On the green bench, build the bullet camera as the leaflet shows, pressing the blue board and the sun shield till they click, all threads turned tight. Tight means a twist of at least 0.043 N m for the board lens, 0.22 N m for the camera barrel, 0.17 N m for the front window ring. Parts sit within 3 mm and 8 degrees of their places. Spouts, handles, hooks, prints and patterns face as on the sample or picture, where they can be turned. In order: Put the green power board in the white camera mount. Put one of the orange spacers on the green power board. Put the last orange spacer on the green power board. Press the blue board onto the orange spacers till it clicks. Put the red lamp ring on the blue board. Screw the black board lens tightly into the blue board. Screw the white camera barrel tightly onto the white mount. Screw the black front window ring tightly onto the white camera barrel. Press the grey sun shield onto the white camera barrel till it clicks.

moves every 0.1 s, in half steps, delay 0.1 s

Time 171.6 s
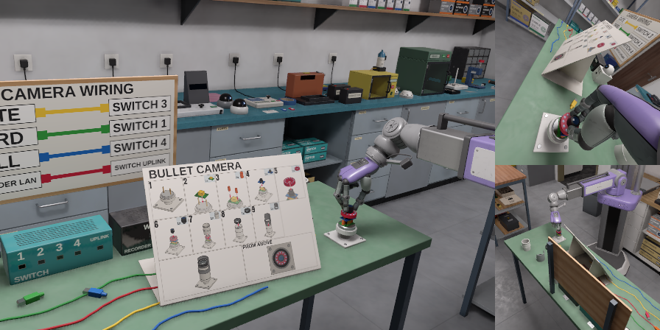C520 R580626523500600500402500480013t515533622i524562623m506561623r492528564l483531556e618574511

R500500500502550501500
hold
R500498500
hold
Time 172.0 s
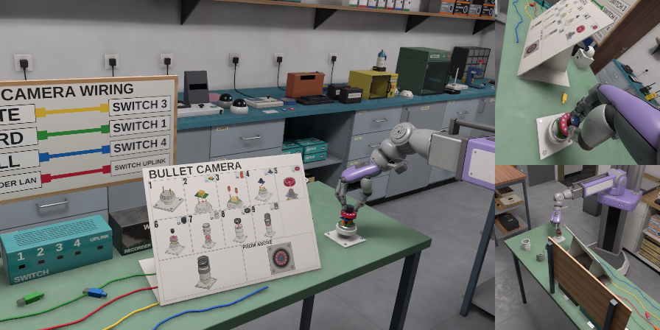C520 R580626523500600500402500518013t515533622i523563622m506560623r492528564l483531556e620574500

Rt501512496i499494499m500494498
R500500500500508500500t501509497i500496499m500496498
R500500500500526500500t501510497i500495499m500495498
R501500498500552500500
R501500498500584500500t501511496i499495499
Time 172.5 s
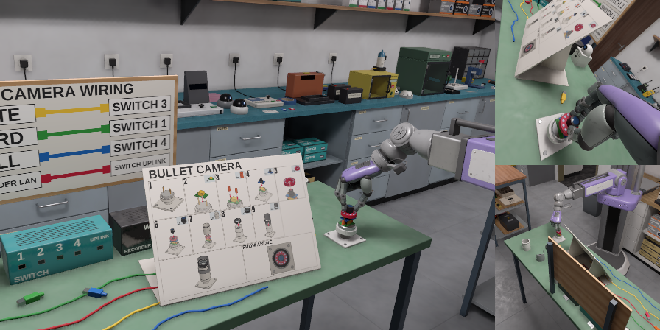C520 R580626523500600500403500524014t515532622i524562623m506561623r492528564l483531556e620574499

R501500498500600500500t501513496i498494499m499494498
R501500498500590500500t501514496i498493499
R500498500503564500500m500493497
R500500500503534500500
